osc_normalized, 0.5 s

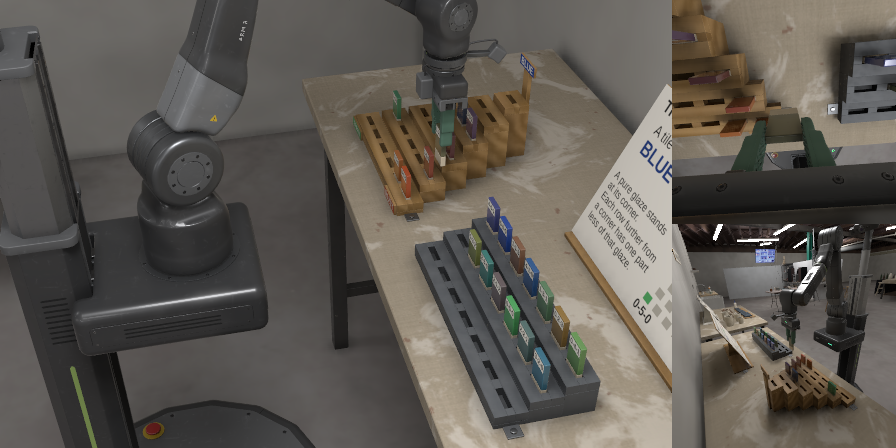R 515 92 991, 0 -1 -100, 0 -100 1, 35. Base. Camera 89 -1206 1802, 14 79 -59, 98 -20 -3

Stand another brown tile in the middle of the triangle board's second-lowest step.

[-0.004, 0.759, -0.017, 0.000, 0.000, 0.000, 0.54, 0.000, 0.000, 0.000]
